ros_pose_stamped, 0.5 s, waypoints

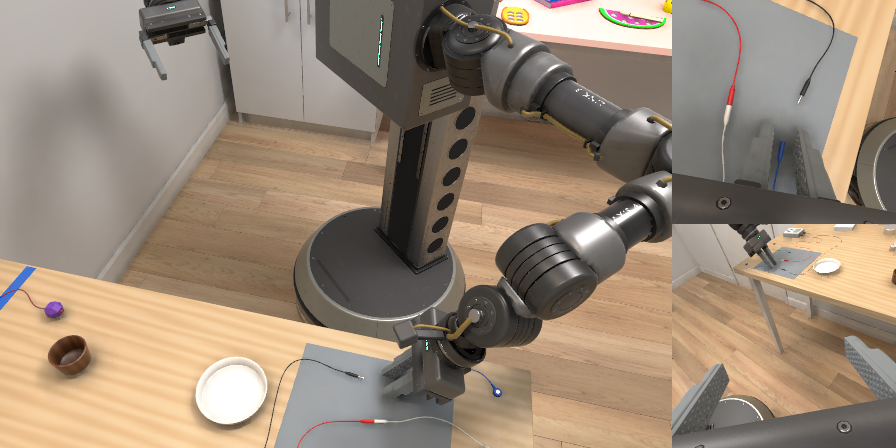R 456 -61 231, 0 87 -49, 100 1 1, 110. L 432 558 16, 42 -31 -85, -59 -81 0, 20. Camera 690 799 682, -38 -59 -71, -85 53 2
right_pose: {position: {x: 0.4556, y: -0.0609, z: 0.2308}, orientation: {x: -0.608, y: -0.614, z: -0.357, w: 0.354}}
right_gripper: {position: 0.1100}
left_pose: {position: {x: 0.4324, y: 0.5580, z: 0.0157}, orientation: {x: 0.915, y: -0.297, z: 0.259, w: 0.085}}
left_gripper: {position: 0.0199}

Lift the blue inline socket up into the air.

right_pose: {position: {x: 0.4553, y: -0.0609, z: 0.2313}, orientation: {x: -0.608, y: -0.614, z: -0.357, w: 0.354}}
left_pose: {position: {x: 0.4324, y: 0.5579, z: 0.0155}, orientation: {x: 0.915, y: -0.297, z: 0.258, w: 0.085}}
left_gripper: {position: 0.0001}
